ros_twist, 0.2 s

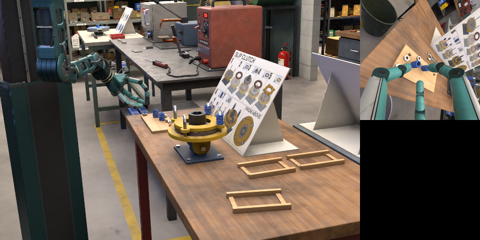R 25 361 84, 58 58 -57, 82 -41 41, 43, tips 0 -30 152, 25 15 152, -26 15 152. Base. Camera 1456 -641 529, -74 61 -29, 65 76 -4

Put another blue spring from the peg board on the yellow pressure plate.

twist: {linear: {x: 0.025, y: 0.035, z: -0.028}, angular: {x: 0.00, y: 0.00, z: -0.22}}
gripper: {position: 0.043}
thumb: {thumb_x: 0.000, thumb_y: 0.000, thumb_z: 0.000}
index: {index_x: 0.000, index_y: 0.000, index_z: 0.000}
middle: {middle_x: 0.000, middle_y: 0.000, middle_z: 0.000}
cmd_vel: {linear: {x: 0.000, y: 0.000}, angular: {z: 0.00}}
